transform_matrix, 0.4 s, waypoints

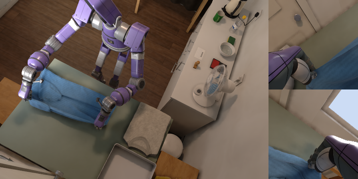R 673 -293 915, 0 0 -100, 100 -1 0, 0, tips 16 41 125, 22 50 126, 8 51 125, -13 47 122. L 613 214 911, 0 0 -100, -100 1 0, 0, tips 15 -45 121, 16 -59 125, 3 -55 124, -12 -52 122. Base. Camera 957 378 2426, -42 -3 -91, -42 89 16
right matrix: 0.006 1.000 -0.002 0.673 1.000 -0.006 -0.002 -0.293 -0.002 -0.002 -1.000 0.915; gripper: 0.000; thumb: 0.016 0.041 0.125; index: 0.022 0.050 0.126; middle: 0.008 0.051 0.125; ring: -0.013 0.047 0.122
left matrix: -0.007 -1.000 -0.002 0.613 -1.000 0.007 0.000 0.214 0.000 0.002 -1.000 0.911; gripper: 0.000; thumb: 0.015 -0.045 0.121; index: 0.016 -0.059 0.125; middle: 0.003 -0.055 0.124; ring: -0.012 -0.052 0.122
base: 0.000 0.000 0.000

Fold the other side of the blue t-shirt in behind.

right matrix: 0.005 1.000 0.021 0.652 1.000 -0.005 0.002 -0.297 0.002 0.021 -1.000 0.905; thumb: 0.020 0.076 0.105; index: 0.018 0.027 0.114; middle: 0.005 0.039 0.119
left matrix: -0.008 -0.999 0.040 0.599 -1.000 0.008 -0.004 0.215 0.003 -0.040 -0.999 0.901; thumb: 0.019 -0.069 0.108; index: 0.020 -0.038 0.116; middle: 0.004 -0.047 0.121
